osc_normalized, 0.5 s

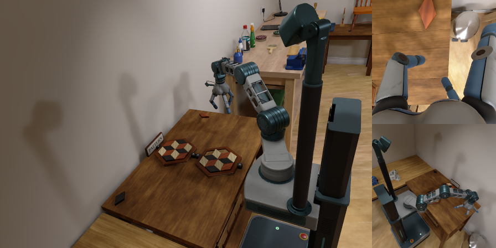R 499 -457 101, 0 1 -100, -75 -66 -1, 63, tips 0 -41 158, 124 0 138, 0 41 158, -124 0 138. Base. Camera -120 911 968, 47 -70 -54, -87 -47 -16

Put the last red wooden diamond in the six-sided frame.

[0.010, -0.051, -0.002, -0.010, -0.003, -0.010, 0.21, 0.000, 0.000, 0.000, 0.000, 0.000, 0.000, 0.000, 0.000, 0.000, 0.000, 0.000, 0.000, 0.000, 0.000, 0.000]
